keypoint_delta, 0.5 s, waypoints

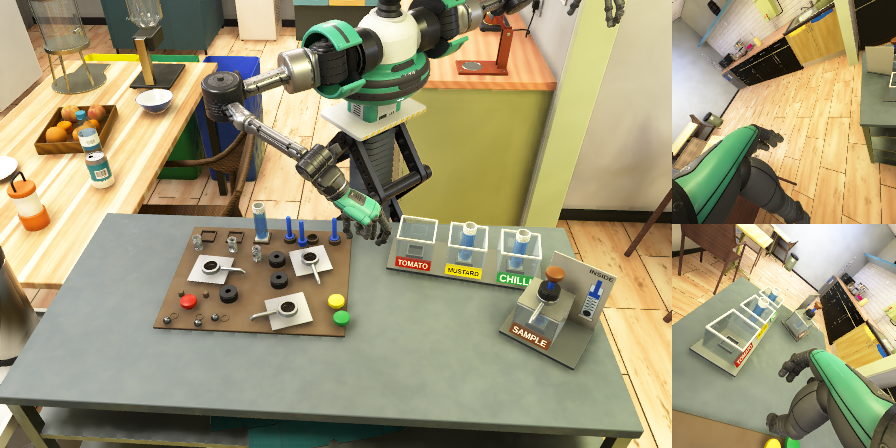R 55 823 953, 2 100 0, 97 -2 -25, 53, tips 15 13 124, 24 80 125, 7 81 125, -10 40 66, -22 39 59. L 676 520 1491, 0 100 0, -65 0 76, 96, tips 15 12 123, 21 -106 124, 4 -106 125, -13 -107 122, -28 -104 102. Base. Camera 985, -1 64 77, 100 1 0

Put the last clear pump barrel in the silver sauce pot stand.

R332506583505499461493500543t500500500i500500500m500500500r500499499l500500500 L500501500500499501501499501 B500500500
